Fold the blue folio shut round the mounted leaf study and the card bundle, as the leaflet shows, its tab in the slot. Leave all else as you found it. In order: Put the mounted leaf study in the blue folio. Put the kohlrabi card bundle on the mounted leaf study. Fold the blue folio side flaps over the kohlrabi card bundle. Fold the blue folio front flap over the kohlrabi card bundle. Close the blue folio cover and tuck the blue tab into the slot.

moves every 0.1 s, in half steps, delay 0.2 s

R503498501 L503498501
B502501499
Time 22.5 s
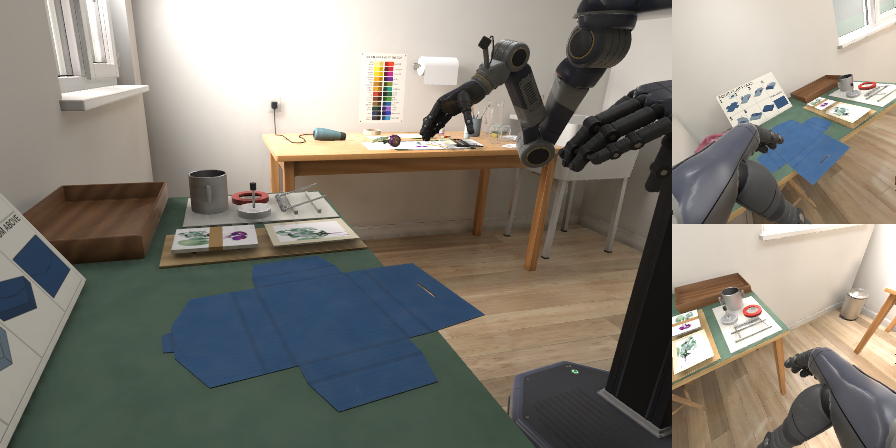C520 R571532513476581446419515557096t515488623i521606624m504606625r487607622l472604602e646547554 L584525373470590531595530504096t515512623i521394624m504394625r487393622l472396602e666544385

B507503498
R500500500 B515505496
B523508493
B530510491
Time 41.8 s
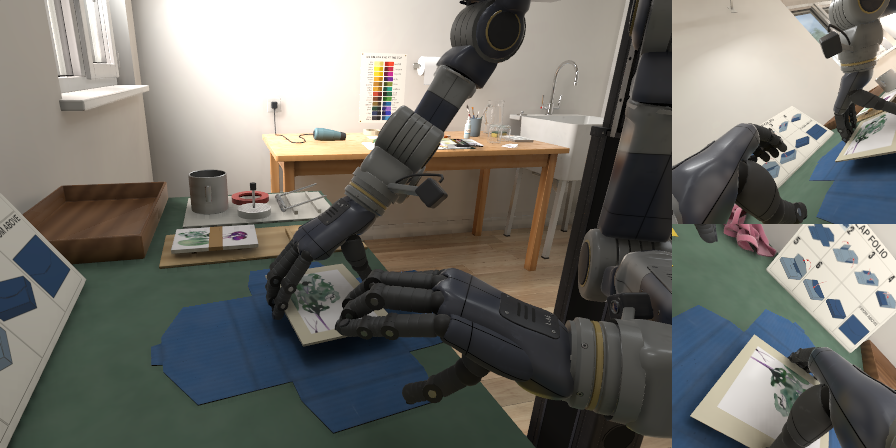C520 R499572375498600503407499462096t516480619i521612621m504608624r488611619l472604603e533547457 L513556327429564530559577474070t515496624i521411625m504411625r487410622l472408608e592556370

R501512502r500495502
R501524502
R501524502
R503516501t497506502i500493503m500497501
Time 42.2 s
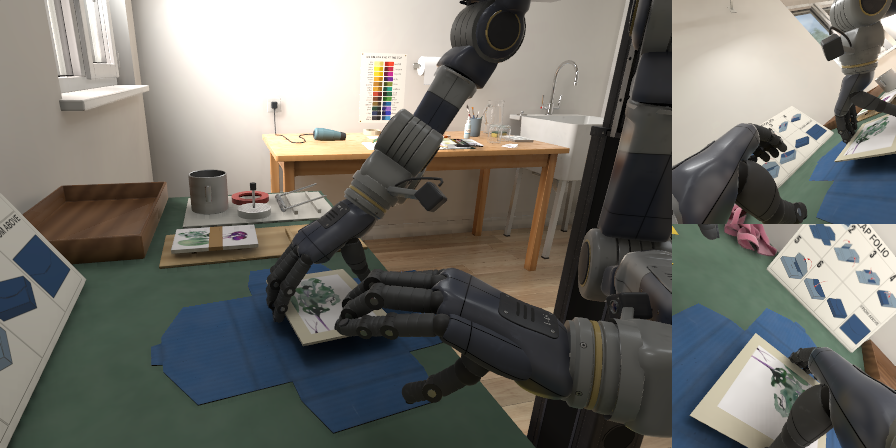C520 R499574375498600503407499462096t516479618i521611621m504607624r487610620l472604603e534547458 L513556327429564530559577474070t515496624i521411625m504411625r487410622l472408608e592556370

Rt499502501i500498501m500499500r500499500
Rt500499500i500501500m500501500r500501499
R501504502t499498499i500502499m500502499r500502499l500502499
Rt500497498i500503498m500504498r500503498l500504497
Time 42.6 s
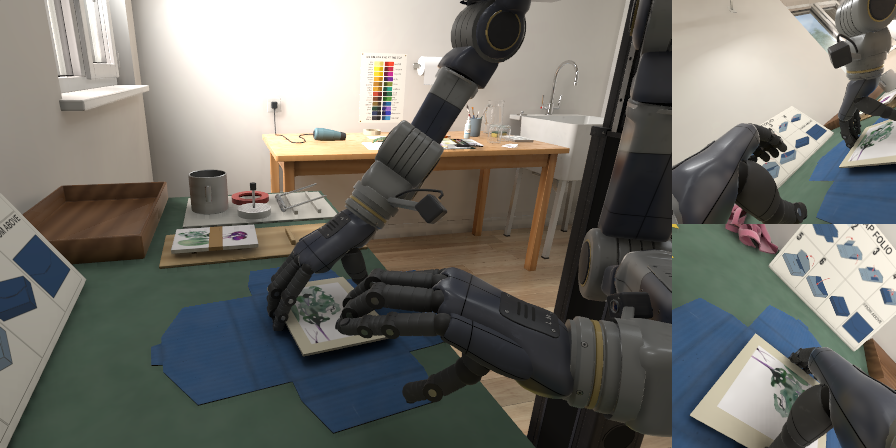C520 R499576375497600503407498462096t516478618i521612621m504608624r487610620l472604603e535548458 L513556327429564530559577474070t515496624i521411625m504411625r487410622l472408608e592556370

R501504502t500497497i500504497m500505497r500505497
Rt501496497i500505496m500511494r500508494l500511491
Rt499498498i500504497m500513493r500508495
Ri500503498m500509495l499510492
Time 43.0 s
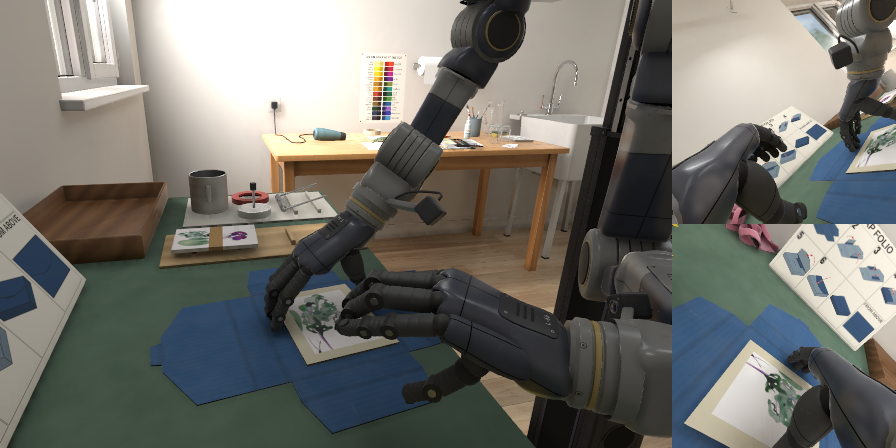C520 R499577375497600503407499462096t516474616i521616618m504611621r487615617l473605602e535548459 L513556327429564530559577474070t515496624i521411625m504411625r487410622l472408608e592556370

Rt499501500m500502499
Rr501500500
Rl499503497
hold
hold
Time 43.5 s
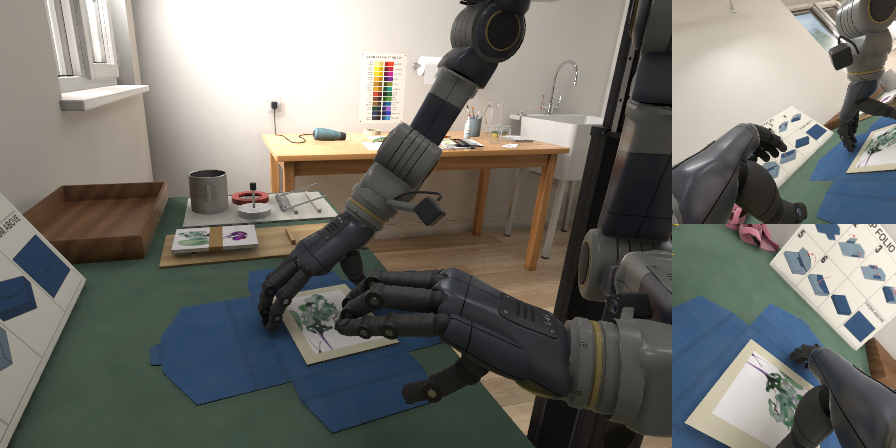C520 R499577375498600503407499462096t516474615i521619615m504621616r488621613l472615594e535548458 L513556327429564530559577474070t515496624i521411625m504411625r487410622l472408608e592556370

R501470502500496500500t499504503i500496503m500495504r500495503l499498502
R499444503500492500500t499505503
R495436510500480500500i501500500m500499500e472486509
R485442522500468500500t500504501i500498500m500499499
R468464542500464500500t500499500i500499501m500499501
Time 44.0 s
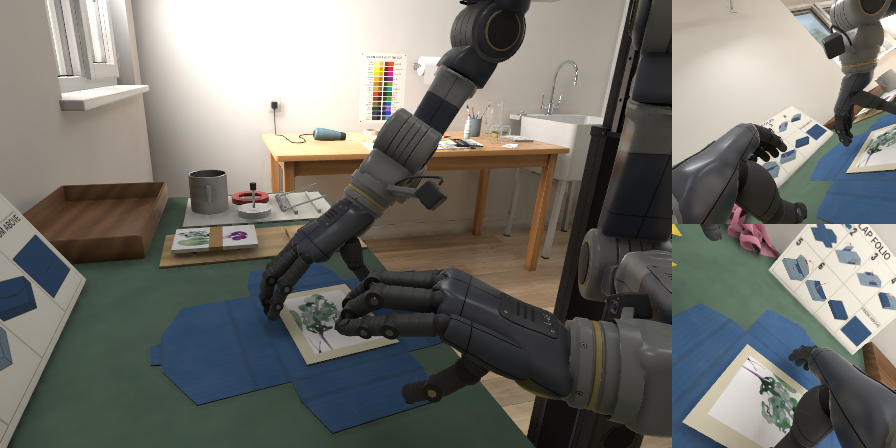C520 R499572375498600503408499460096t515476616i521618617m504618618r488619615l472613596e533547458 L513556327429564530559577474070t515496624i521411625m504411625r487410622l472408608e592556370

R454486561500462500500t501500500i499500500m500501500
R449496569499462498500t500503501i500498501m500499501
R447498568498464501500t500499500i500499501m500499501
R447498568498464501500t500502501i500499501m500498501e503490555
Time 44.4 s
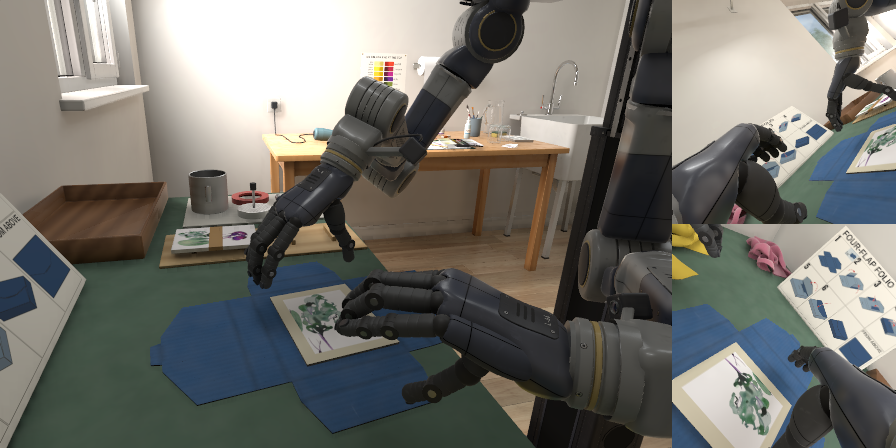C520 R492563383497600502422499437096t515479618i521616618m504617619r488616616l471613596e532546467 L513556327429564530559577474070t515496624i521411625m504411625r487410622l472408608e592556370

R447498568500462500500t500506503i500497502m500497501
R445498569500462500500t500499499i500499500m500499500
R447496568500462500500i500501500
R447496568500464500500i500502499m500501500
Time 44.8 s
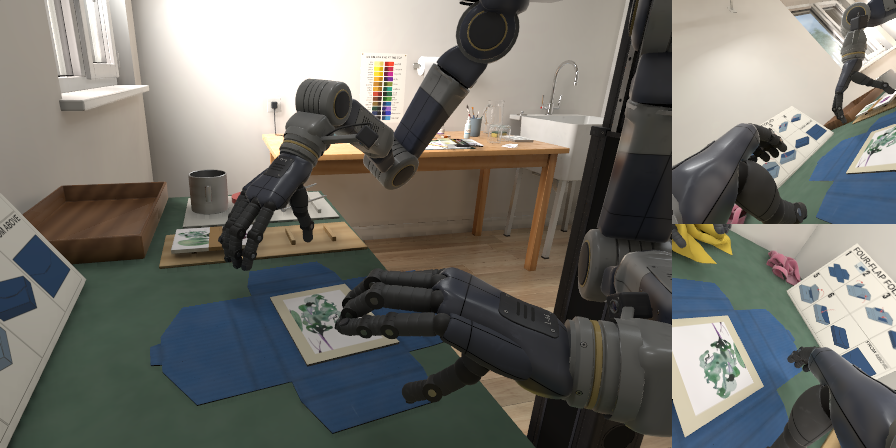C520 R480562398497600501443499418096t515482619i521614619m504615620r488616616l471613596e533545479 L513556327429564530559577474070t515496624i521411625m504411625r487410622l472408608e592556370

R448498567500464500500
R448498567500462500500
R447496568500462500500
R447496568500462500500t501500500
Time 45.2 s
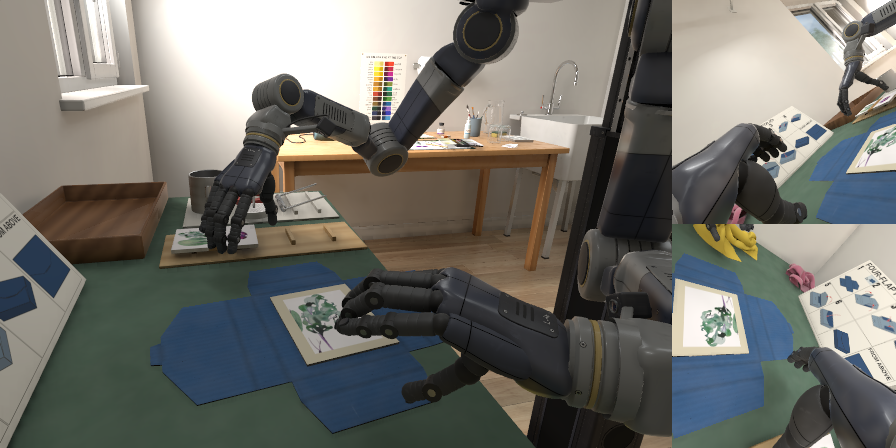C520 R468562413497600500468499405096t515479618i521615619m504615620r488616616l471613596e529539487 L513556327429564530559577474070t515496624i521411625m504411625r487410622l472408608e592556370

R447498566500462500500
R450504562500462500500
R455510556498464501500t499500500
R470522539498468501500t499500500
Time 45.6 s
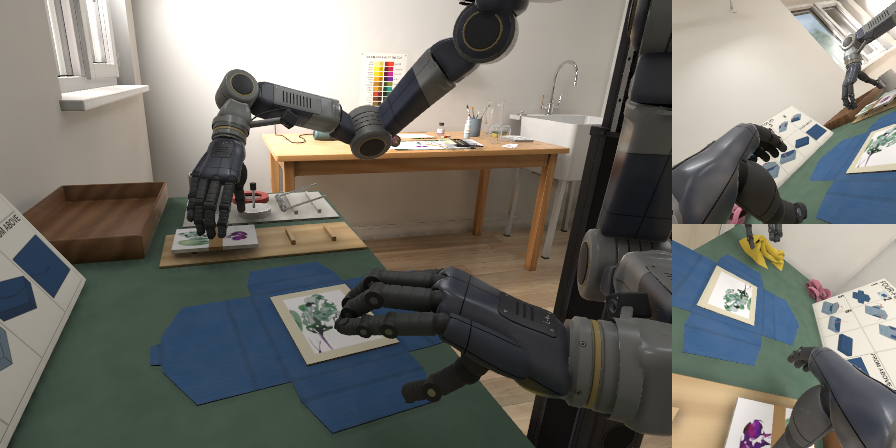C520 R456562428498600498497498400096t516479618i521615619m504615620r488616616l471613596e520530490 L513556327429564530559577474070t515496624i521411625m504411625r487410622l472408608e592556370

R485532522501474502500
R497524509501484502500
hold
hold
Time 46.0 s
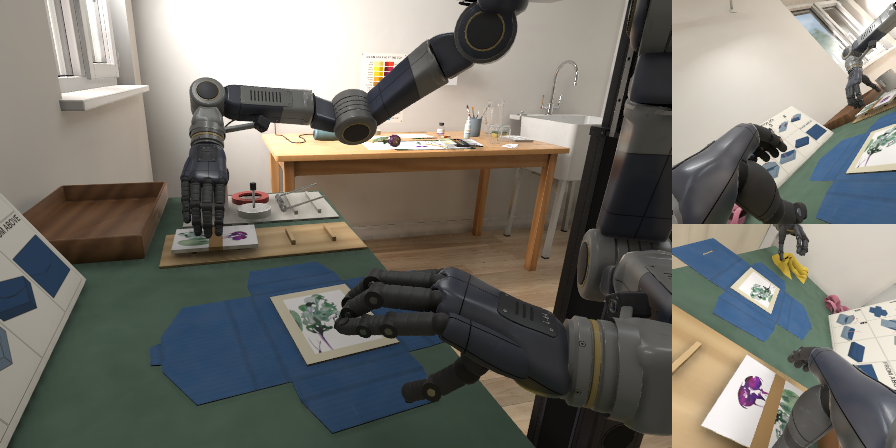C520 R449567437498600497521497402096t515479618i521615619m504615620r488616616l471613596e513522487 L513556327429564530559577474070t515496624i521411625m504411625r487410622l472408608e592556370

hold
R500518500
R500536500
R502536499
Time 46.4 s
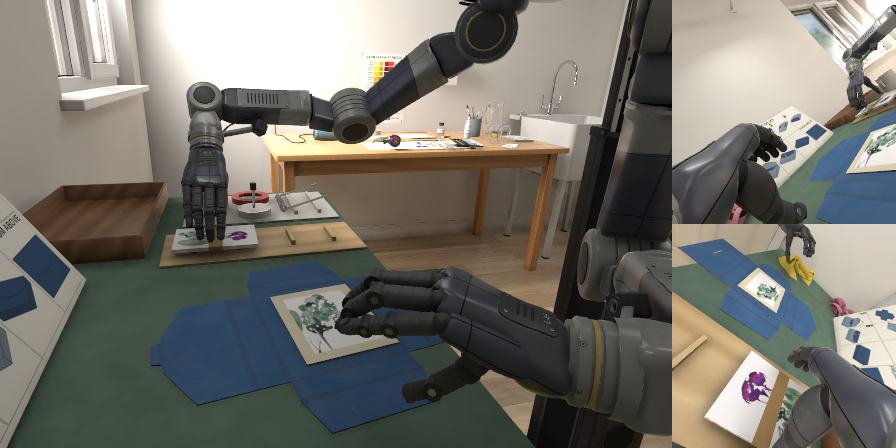C520 R449568437498600497523497403096t515479618i521615619m504615620r488616616l471613596e512522486 L513556327429564530559577474070t515496624i521411625m504411625r487410622l472408608e592556370

R502526499
R503512501
hold
hold
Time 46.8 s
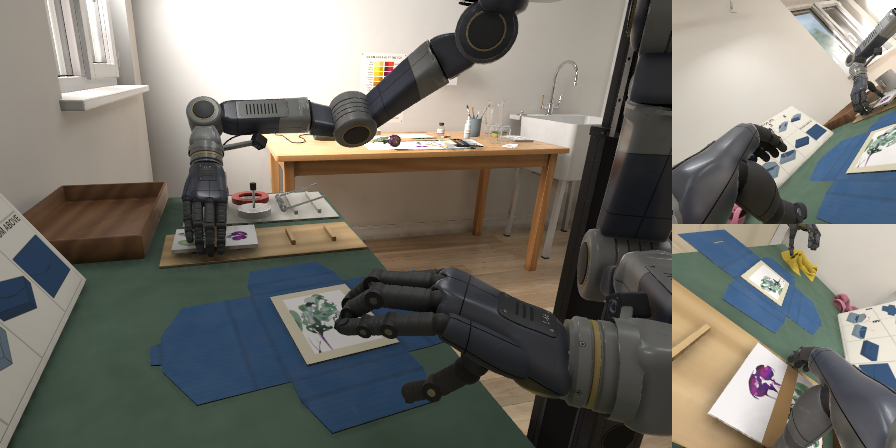C520 R448575437498600497523497403096t515479618i521615619m504615620r488616616l471613596e513524484 L513556327429564530559577474070t515496624i521411625m504411625r487410622l472408608e592556370

R503500501t500503503i500496503m500496503r500496503l500496503
Rt500511506i500489506m500488505r500488505l501490507
Ri500488506m500488504r500488505
Rt500514505i500486504m500488503r500488503l501489506
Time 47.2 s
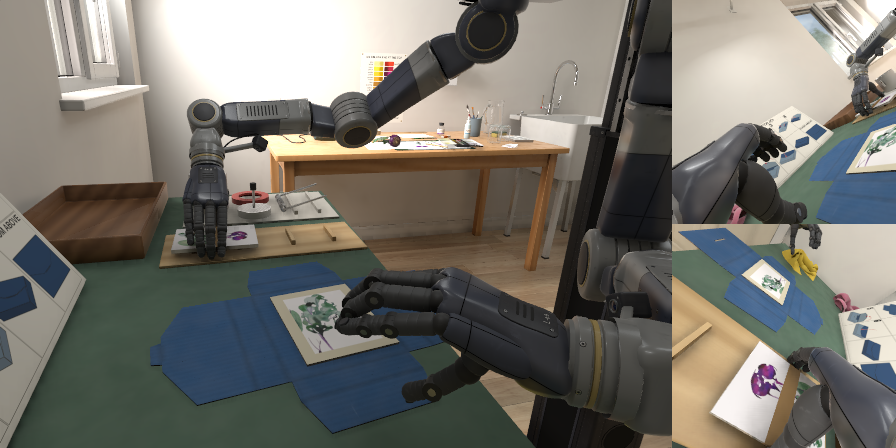C520 R449575437498600497523497403096t515480619i521613620m504613622r488614618l471610598e513524484 L513556327429564530559577474070t515496624i521411625m504411625r487410622l472408608e592556370

Rt501502501i500501500m500490501r500489501l500491505
Ri500501500m500488501r500499500l500494503
Ri500502499m500486501l500498501
Rt499508503i500497501m500499501r500498501l500502499
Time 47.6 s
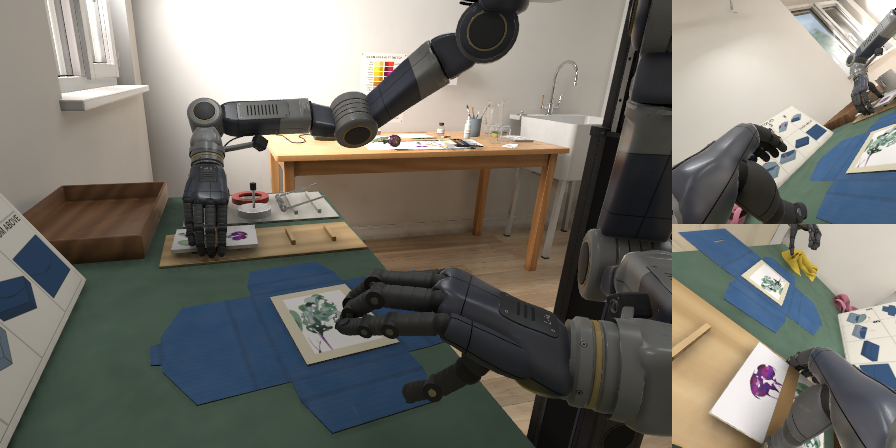C520 R449575437498600496523497403096t515483621i521607624m504603624r488602621l472597606e513524484 L513556327429564530559577474070t515496624i521411625m504411625r487410622l472408608e592556370

Rt499515505i500495502m500498501r500498501
Rt499520506i500493503m500496501
Rt500520505i500492503m500494501
Rt500518505i500491503
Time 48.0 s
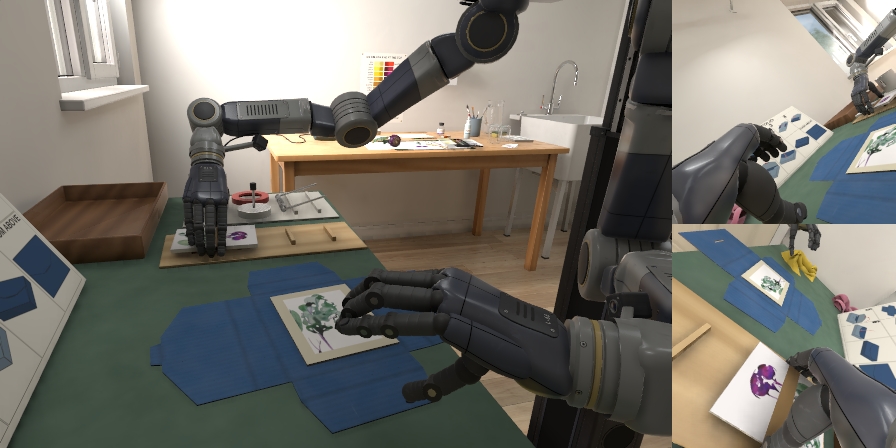C520 R449575437498600496523497403096t515484622i521607624m504603625r488603622l472598605e513524485 L513556327429564530559577474070t515496624i521411625m504411625r487410622l472408608e592556370

hold
hold
R503484501e495490508
R502460499502504499500
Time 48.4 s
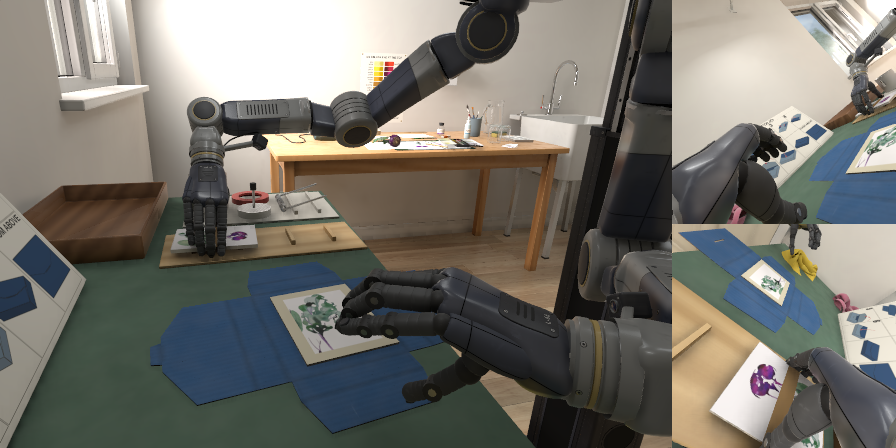C520 R449575437498600497523498403096t515484621i521607624m504603625r488604622l472599605e513524485 L513556327429564530559577474070t515496624i521411625m504411625r487410622l472408608e592556370

R506444494500516500500
R516444485500528500500t500514503i500493502m500494500l500498501
R533462466500534500500t500508501i500496501m500496500
R544486450500534500500t500493498i500503499m500498500r500498499l500501500
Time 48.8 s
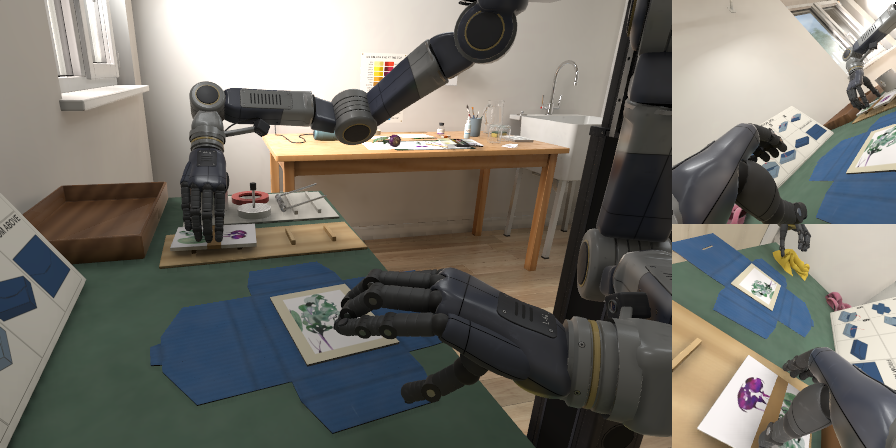C520 R449566436498600498515498401082t515501626i521599626m504597626r488601622l472598605e513523487 L513556327429564530559577474070t515496624i521411625m504411625r487410622l472408608e592556370

R531498463500520500500t500498497i500496498m500491499r500490499l500494502
Rt500500497i500494498m500489499r500489500l501491503
Rt500506499i500492499m500490500r500488500l500488503
R501500502500500500500t500509500i500489500r500490500l500496500
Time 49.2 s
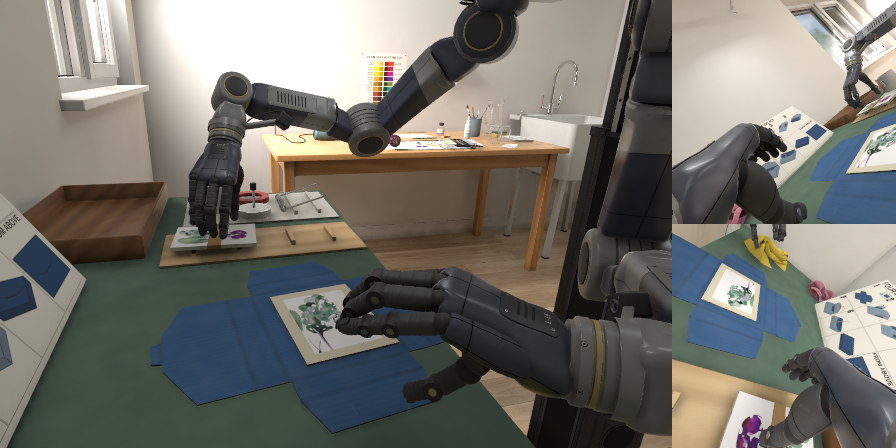C520 R456563429497600499496498400076t515502625i521595626m504589625r488595621l472593608e520530490 L513556327429564530559577474070t515496624i521411625m504411625r487410622l472408608e592556370

R503498501t500505500i500497500l499499499
Rt500510500i500495500m500497500r500496500l499502498
Rt500502500i500497500m500499500l499504498
R499500503500498500500t500496500i500501500m500501500r500501500
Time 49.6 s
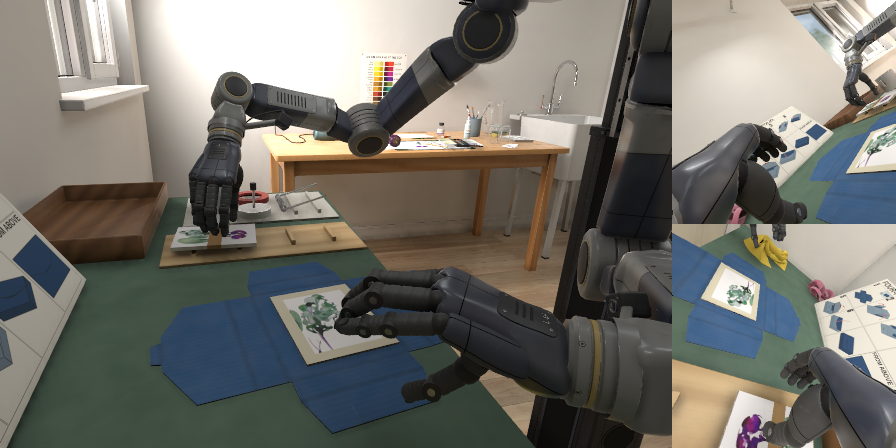C520 R456563429497600499496499400059t515510625i521586625m504582626r488583621l473582611e520530490 L513556327429564530559577474070t515496624i521411625m504411625r487410622l472408608e592556370

R493504512500494500500t500485499i500511499m500512500r500511500l500509497
R488508518498490501500t500475497i500524497m500522499r500521498l500517494
R485512522500486500500t500477496i500525495m500527497r500522498l500522490
R485512524500484500500t500482495m500521496r500518496
